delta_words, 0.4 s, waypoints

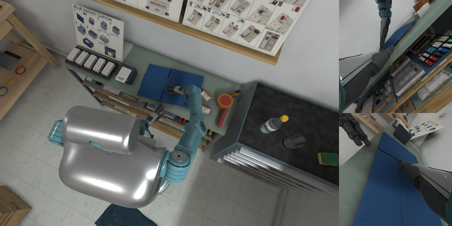R 52 1225 572, -1 100 1, -75 -1 66, 31, tips 56 104 74, 27 144 97, 5 156 99. L -108 1244 403, 13 97 22, -49 26 -84, 30, tips 55 -104 74, 27 -143 97, 4 -154 102. Base. Camera 2072, -1 94 34, 100 1 0

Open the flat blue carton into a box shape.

R down 8 near 1 tipaway 0 close 2t500500500i500500499m499498502 L right 1 down 4 away 3 tipaway 0 close 1i500500500 B500500500
